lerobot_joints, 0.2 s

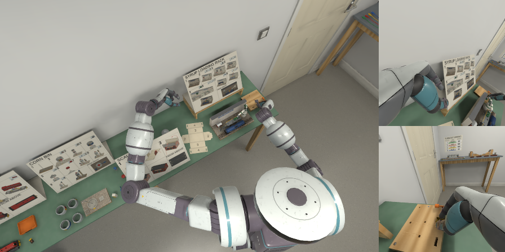R joints 37 26 -32 96 -9 -81 113, 796 -251 901, 56 20 -80, 33 -94 0, 0, tips 24 43 154, 24 72 155, 9 54 86. L joints 49 61 -21 96 93 -61 31, 718 361 1194, -1 -71 -71, -100 1 0, 14, tips 21 -34 153, 23 -82 155, 9 -55 93. Torso joints 551. Base. Camera -37 319 2392, 43 -1 -90, -10 -99 -4
{"right_j1.pos": 37.1, "right_j2.pos": 26.2, "right_j3.pos": -31.8, "right_j4.pos": 96.1, "right_j5.pos": -8.6, "right_j6.pos": -81.0, "right_j7.pos": 113.3, "right_grip.pos": 0, "right_thumb_x.pos": 24.1, "right_thumb_y.pos": 43.1, "right_thumb_z.pos": 153.5, "right_index_x.pos": 24.1, "right_index_y.pos": 72.2, "right_index_z.pos": 155.0, "right_middle_x.pos": 8.7, "right_middle_y.pos": 54.2, "right_middle_z.pos": 86.4, "left_j1.pos": 48.6, "left_j2.pos": 60.7, "left_j3.pos": -21.2, "left_j4.pos": 96.3, "left_j5.pos": 92.9, "left_j6.pos": -61.2, "left_j7.pos": 30.6, "left_grip.pos": 12, "left_thumb_x.pos": 21.4, "left_thumb_y.pos": -33.7, "left_thumb_z.pos": 153.4, "left_index_x.pos": 22.8, "left_index_y.pos": -82.2, "left_index_z.pos": 155.1, "left_middle_x.pos": 8.7, "left_middle_y.pos": -54.7, "left_middle_z.pos": 92.9, "t1.pos": 550.8, "forward.pos": 0.0, "left.pos": 0.0, "turn_left.pos": 0.0}

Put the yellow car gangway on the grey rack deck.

{"right_j1.pos": 37.2, "right_j2.pos": 26.3, "right_j3.pos": -31.9, "right_j4.pos": 96.0, "right_j5.pos": -8.7, "right_j6.pos": -81.1, "right_j7.pos": 113.2, "right_grip.pos": 0, "right_thumb_x.pos": 22.9, "right_thumb_y.pos": 54.9, "right_thumb_z.pos": 149.7, "right_index_x.pos": 25.9, "right_index_y.pos": 61.0, "right_index_z.pos": 151.4, "right_middle_x.pos": 8.7, "right_middle_y.pos": 54.1, "right_middle_z.pos": 83.9, "left_j1.pos": 48.8, "left_j2.pos": 60.6, "left_j3.pos": -21.3, "left_j4.pos": 96.2, "left_j5.pos": 92.8, "left_j6.pos": -61.3, "left_j7.pos": 30.6, "left_grip.pos": 12, "left_thumb_x.pos": 21.7, "left_thumb_y.pos": -34.0, "left_thumb_z.pos": 153.4, "left_index_x.pos": 23.2, "left_index_y.pos": -82.9, "left_index_z.pos": 155.2, "left_middle_x.pos": 8.7, "left_middle_y.pos": -54.7, "left_middle_z.pos": 92.9, "t1.pos": 550.6, "forward.pos": 0.1, "left.pos": 0.1, "turn_left.pos": 0.0}
